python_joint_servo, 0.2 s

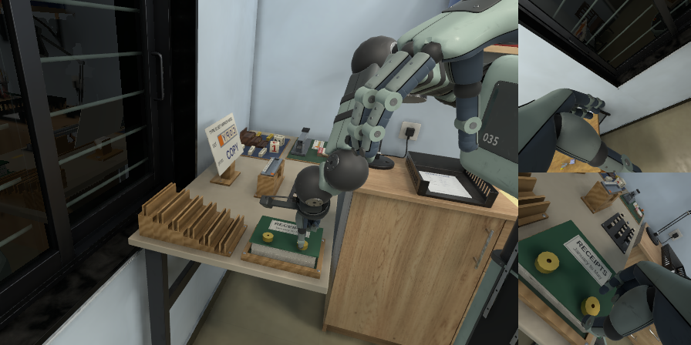R joints 103 -17 35 75 74 -40 101, 439 -110 897, 1 0 -100, -42 -91 0, 21, tips 12 16 104, 13 63 106, 5 37 62, -9 34 55. L joints 155 44 55 108 70 -14 -30, 493 243 1244, 0 0 -100, -100 0 0, 81, tips 13 10 103, 18 -89 104, 3 -89 105, -11 -90 102. Torso joints 804. Base. Camera 661 472 1315, -17 -90 -40, -98 15 8
right.servo_j([1.805, -0.292, 0.604, 1.301, 1.299, -0.698, 1.754])
right.gripper.move(0.021)
right.move_thumb(0.012, 0.016, 0.104)
right.move_index(0.013, 0.063, 0.106)
right.move_middle(0.005, 0.037, 0.062)
right.move_ring(-0.009, 0.034, 0.055)
left.servo_j([2.699, 0.775, 0.965, 1.884, 1.225, -0.243, -0.523])
left.gripper.move(0.081)
left.move_thumb(0.013, 0.010, 0.103)
left.move_index(0.018, -0.089, 0.104)
left.move_middle(0.003, -0.089, 0.105)
left.move_ring(-0.011, -0.090, 0.102)
torso.move(0.804)
base.move(0.000, 0.000, 0.000)

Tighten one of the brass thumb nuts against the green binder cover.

right.servo_j([1.854, -0.294, 0.609, 1.399, 1.261, -0.611, 1.692])
right.gripper.move(0.022)
right.move_index(0.013, 0.063, 0.105)
